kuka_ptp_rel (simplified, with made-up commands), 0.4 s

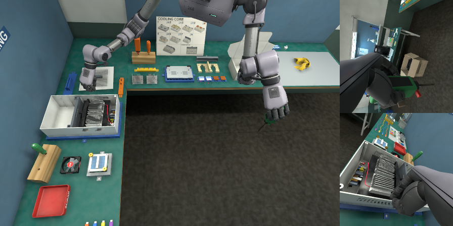R joints 12 29 83 35 -60 -13, 534 -461 180, -2 -2 -100, 99 13 -2, 0, tips 12 39 121, 21 48 125, 5 53 126, -11 50 122, -29 52 109. L joints 21 21 121 -17 -109 -10, 453 469 461, -15 55 -82, -97 -25 0, 35, tips 15 -22 124, 23 -72 126, 5 -72 125, -13 -72 121, -32 -68 109. Torso joints 698. Base. Camera 1031 199 1067, -52 -16 -84, -41 91 8

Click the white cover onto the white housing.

R: PTP_REL {A1 14.20, A2 -8.94, A3 -14.49, A4 0.50, A5 -4.44, A6 -20.59}
R: GRIP(1.5)
R: SET_thumb({thumb_x -1.1, thumb_y -5.8, thumb_z 1.1})
R: SET_index({index_x 0.3, index_y 2.6, index_z 1.3})
R: SET_middle({middle_x 0.0, middle_y -1.7, middle_z 0.5})
L: GRIP(20.2)
